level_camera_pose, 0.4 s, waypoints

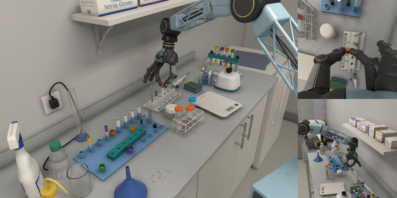R 45 553 1133, -17 96 -23, -81 0 58, 7, tips 0 -15 176, 30 95 176, 0 15 178, -30 100 174. Base. Camera 1592, -3 50 87, 100 5 0
R511638533483596477419500558007t500500500i500500500m500500500r500500500 B500500500

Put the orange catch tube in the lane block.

R507640541493599493425499566000t500508496m500486495
